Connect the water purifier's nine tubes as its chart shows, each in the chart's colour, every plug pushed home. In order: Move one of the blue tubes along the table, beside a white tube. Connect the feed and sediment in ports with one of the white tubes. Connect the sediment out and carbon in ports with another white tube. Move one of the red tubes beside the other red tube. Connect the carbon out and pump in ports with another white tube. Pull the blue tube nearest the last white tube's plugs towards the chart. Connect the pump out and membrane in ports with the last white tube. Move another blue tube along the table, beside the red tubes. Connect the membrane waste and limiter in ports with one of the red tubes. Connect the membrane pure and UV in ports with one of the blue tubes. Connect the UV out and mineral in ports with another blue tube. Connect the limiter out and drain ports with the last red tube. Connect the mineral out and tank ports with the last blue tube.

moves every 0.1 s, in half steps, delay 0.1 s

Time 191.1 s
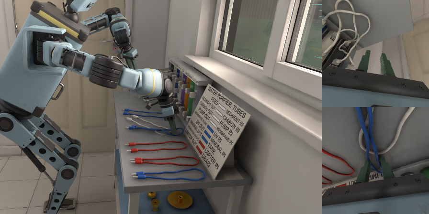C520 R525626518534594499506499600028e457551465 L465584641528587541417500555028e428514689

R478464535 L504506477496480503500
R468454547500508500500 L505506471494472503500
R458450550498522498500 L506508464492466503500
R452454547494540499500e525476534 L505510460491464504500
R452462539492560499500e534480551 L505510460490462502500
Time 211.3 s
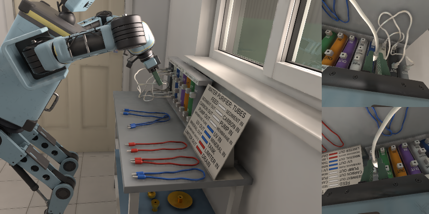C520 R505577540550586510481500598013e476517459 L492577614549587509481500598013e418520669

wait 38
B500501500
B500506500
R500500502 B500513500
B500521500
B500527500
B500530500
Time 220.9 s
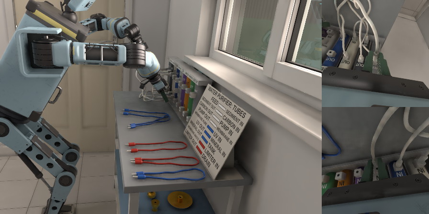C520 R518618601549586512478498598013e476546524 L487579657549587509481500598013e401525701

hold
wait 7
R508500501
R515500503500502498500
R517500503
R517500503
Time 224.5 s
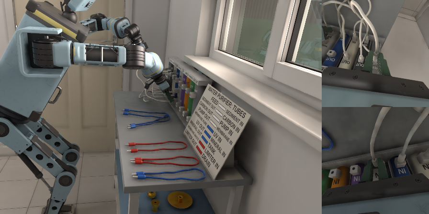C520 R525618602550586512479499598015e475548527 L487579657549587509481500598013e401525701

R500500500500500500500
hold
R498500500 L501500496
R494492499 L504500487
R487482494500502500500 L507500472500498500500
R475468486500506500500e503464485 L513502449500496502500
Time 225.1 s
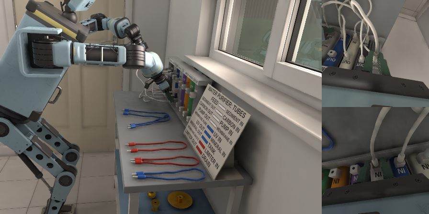C520 R525617602550586512479499598028e475547526 L487579656549587509481500598013e402525701

R461454475500510500500e506452475 L519504425500494502500
R445440457498518500500 L524504406500492500500
R431436445498522502500 L526506400498492500500
R428432440498524502500 L529504401498494502500e577480431
R431438435499522504500 L527508412
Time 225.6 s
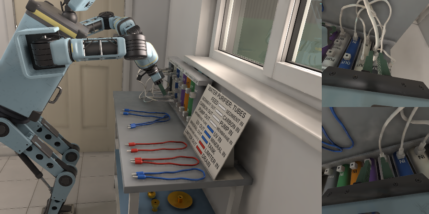C520 R512604594551586505491499600028e476534518 L493580636548587512475500597013e419520689

R438446428499516506500 L528510432
R447454420497508507500 L532514453
R454464415497500509500 L536516473500502500500
R460470412499494508500 L534516488500504500500
R463472409499492508500e484478399 L535516492500506500500
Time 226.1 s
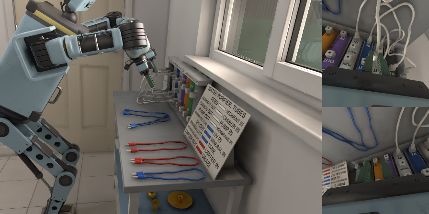C520 R496590574547588499501500600028e475523500 L501583619546588513474499597013e433520675

R461472409498492511500e476476403 L535516494500506500500
R462472411498492511500 L534514496500506498500
R464474413500492510500 L532514496500506498500
R468476423499492508500 L530512497500506500500
R474480438499494506500 L526508497
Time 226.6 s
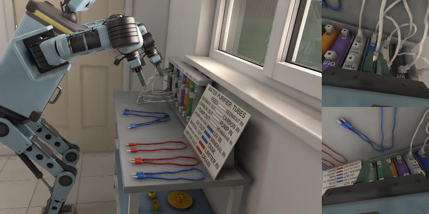C520 R486582550541591503493500600028e468519473 L510587618547587510480499598013e437524671

R482488459499496504500 L516506499500502500500
R489492475499498504500 L510504498500502500500
R494496489
hold
hold
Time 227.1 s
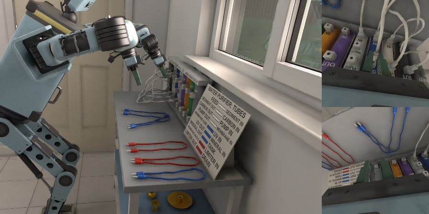C520 R481579540537593504490500599028e463519461 L514589617547588510482499598013e439525669

hold
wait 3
L507500503
L515500503
L517502503500502498500
L517500503
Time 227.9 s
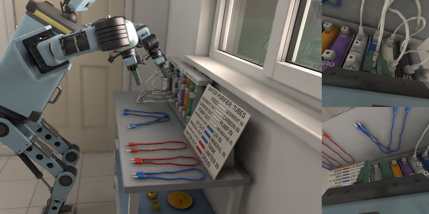C520 R481579540537593504490500600028e463519462 L516589618547588510482499598013e439526668

L521500504500500500500
L525498506
L530498507
L532498508
L530498507
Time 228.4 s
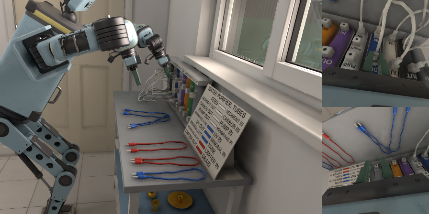C520 R481579540537593504490500600028e463519462 L520589618546588509482499598013e441527666

L521498506
L511498504
L500500502
hold
L500500502
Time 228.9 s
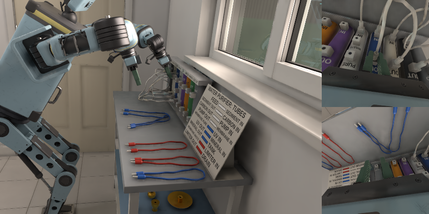C520 R481579540537593504490500600028e463519462 L521589618547588509482499598013e441527666

hold
hold
R500500500500500500540 L500500500500500498515
R500500500500500500540
R500500500500500500540
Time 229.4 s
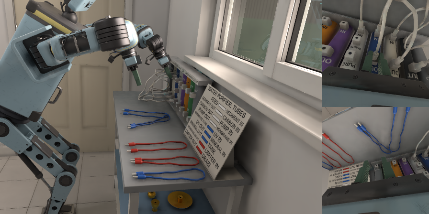C520 R481579540537593504490500600041e463519462 L521589618548587509482499598023e441527667

R500500500500500500536
hold
hold
L500498500
R499504506 L496492501e498486498
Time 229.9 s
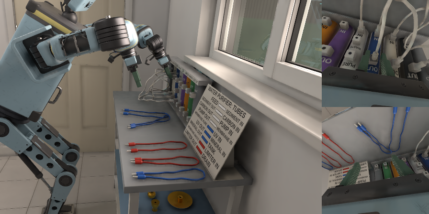C520 R481579540537593504490500600084e463519462 L521589618548587509482499598028e440527667

R494508513 L486484501500498500500e494484503
R489514526498502502500 L466476502500494500500e486478513
R484518537499504504500 L446470506500488500500
R482522546499504506500 L421466512500478500500
R479526551501506506500e524498565 L402468520500470500500
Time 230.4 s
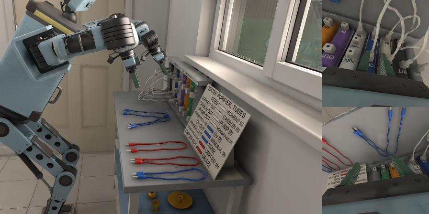C520 R479582546535594503492500600084e466519468 L512583620548587513476499597028e437522669

R477528555501506506500 L394474533500458500500
R477528555501504506500 L392480546500448500500
R477530555501504506500 L397488557500438500500
R479530555501506506500 L402494565498430502500e467480522
R479532551501506506500 L411498567498428502500
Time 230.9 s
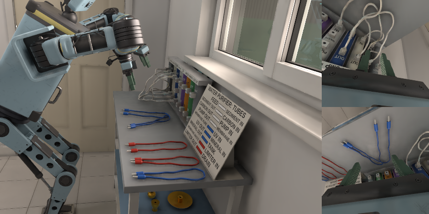C520 R473590561530595501497500600084e473521486 L484577631539586533435500576028e427515679

R478536547501504506500 L418500566500430502500
R478550536501502504500e510526553 L436500552500444502500
R478564524500502502500e509528541 L454500537500460502500
R481570509 L473500521500478502500
R484566503 L489500508500490502500
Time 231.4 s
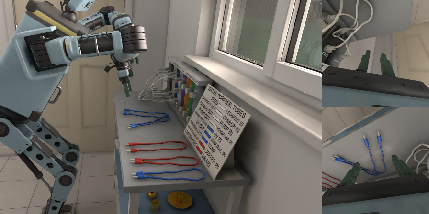C520 R467604571526597500501499600084e476527501 L467577645518587546406501535028e420513685

R487550498
R491534497
R496516499
hold
hold
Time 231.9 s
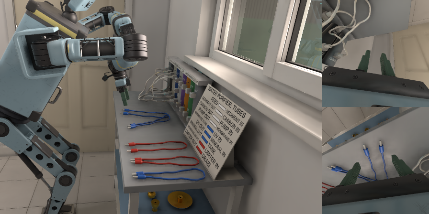C520 R465614571526597500501499600084e477534504 L466577646516587547406500533028e419513685

hold
hold
hold
R502500500
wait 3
R500510498500500502500
R502524498
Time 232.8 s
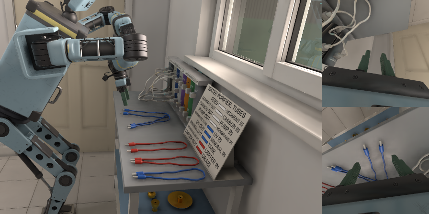C520 R465613571526597500501499600084e477534504 L466577646516587547406500533028e419513685

R502540498
R502550498
R500550498500502500500
R500544500
R500530500
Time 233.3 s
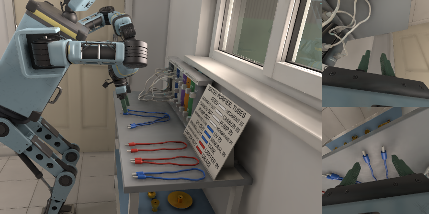C520 R465624570525597500502499600084e478541505 L466577646516587547406500533028e419513685

R500518500
R500508500
hold
hold
R500506500500500500460
R500506500500500500460
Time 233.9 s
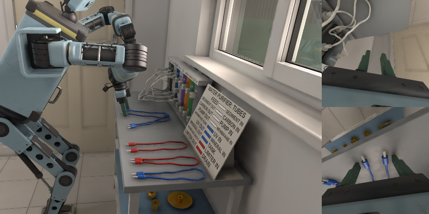C520 R465628570525597500502499600084e478544505 L466577646516587547406500533028e419513685

R500506500500500502460
R500506500500500502460
R500506500500500500460
R500506500500500500460
R500506500500500500471
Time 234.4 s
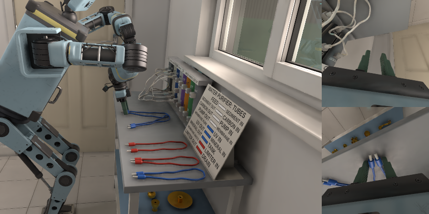C520 R465628570525597500502499600029e478544505 L466577646516587547406500533028e419513685

hold
hold
hold
hold
hold
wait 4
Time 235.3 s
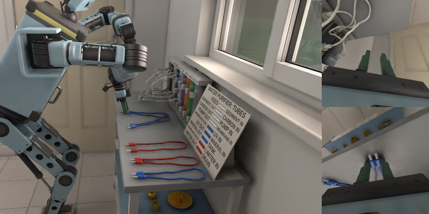C520 R465628570525597500502499600028e478544505 L466577646516587547406500533028e419513685

hold
hold
hold
hold
hold
hold
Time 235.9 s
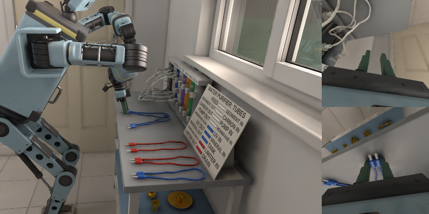C520 R465628570525597500502499600028e478544505 L466577646516587547406500533028e419513685

hold
hold
hold
hold
hold
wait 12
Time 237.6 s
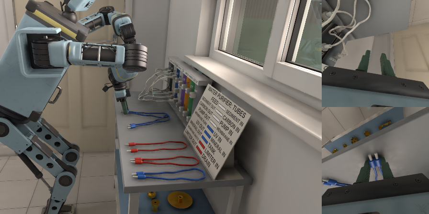C520 R465628570525597500502499600028e478544505 L466577646516587547406500533028e419513685

hold
hold
hold
hold
hold
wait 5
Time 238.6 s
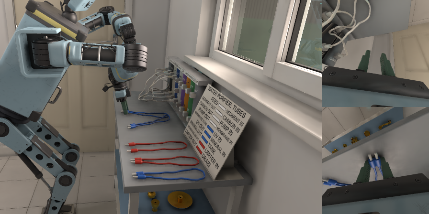C520 R465628570525597500502499600028e478544505 L466577646516587547406500533028e419513685

hold
R498502500 L500500498500498500500
R494496503 L501500494500492500500
R485482505e499486508 L500500488500484500500
R477466508e499474514 L500500480500474500500
R473448509 L499502474500466500500
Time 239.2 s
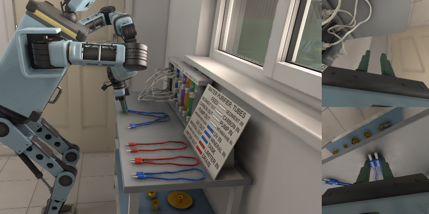C520 R463626571525597500502499600028e478543506 L466576644512587548403500525028e421513683

R477434506 L499502472500462500500
R485424497 L499500470500460500500
R498420480500498500500 L501500469500458500500e529492460
R517422458500496500500 L500500467500458502500
R535432435498494500500 L500500467500460502500
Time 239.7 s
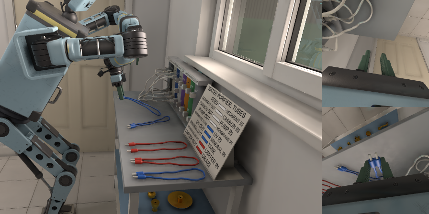C520 R459606569525597501500499600028e477532504 L466577636494586550401500487028e429512674

R547444414498492500500 L498500468500460500500
R553456399498490500500e467478364 L499500470500458500500
R551470387498490500500e453490356 L499500470500460500500
R548484382500490500500e439506357 L501500469500460500500
R543494380500490500500 L501500469500460500500
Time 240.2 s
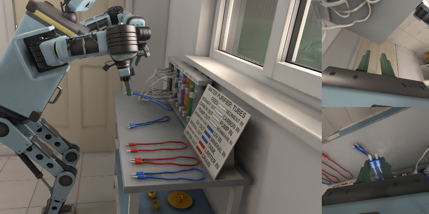C520 R472594543525597503492499600028e469525471 L466577628476586544413500451028e435512666

R542500383500492500500 L499502472498462500500
R535514392500494500500 L500502478498470500500
R530530405500494500500 L501500486500480500500
R522546421 L501500492500488500500
R517558436e457532463 L499500496
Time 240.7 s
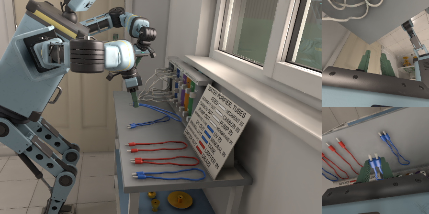C520 R481598514524597506485498599028e448534440 L466577622464586536430500429028e438514661

R508566454e471526475
R499570470e481524485
R491572481
R486570490
R487564496
